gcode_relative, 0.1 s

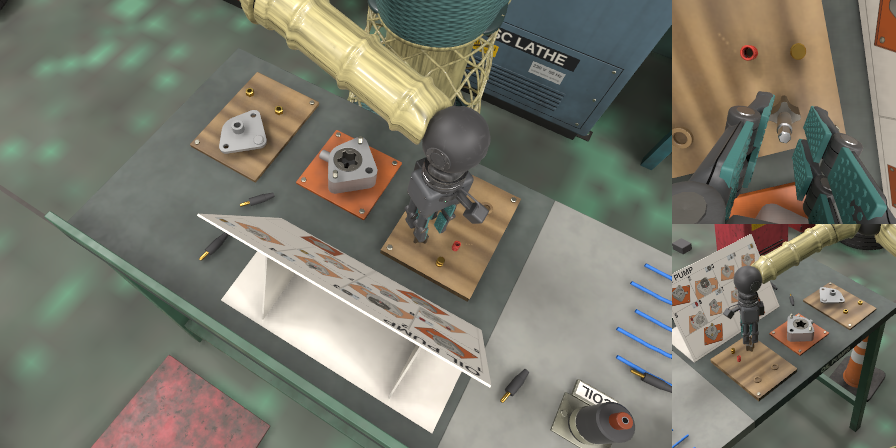R 779 95 85, 1 1 -100, 66 -75 0, 28. Camera 1185 45 824, -43 -12 -89, -27 96 0

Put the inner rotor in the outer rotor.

G91 G1 X0.1 Y0.2 Z-4.8
